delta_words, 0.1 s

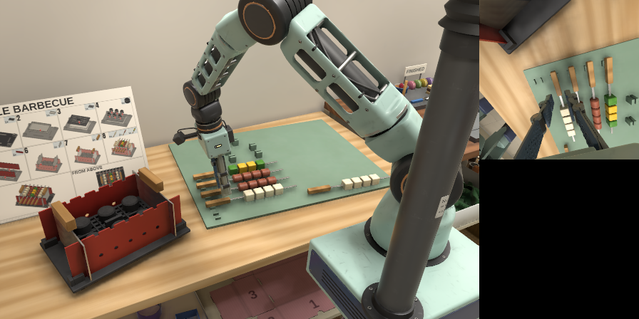R -35 658 936, 17 98 6, -34 0 94, 29. Base. Camera 1575, 1 53 85, 100 -1 0

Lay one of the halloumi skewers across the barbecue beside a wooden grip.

R left 1 down 8 B500500500
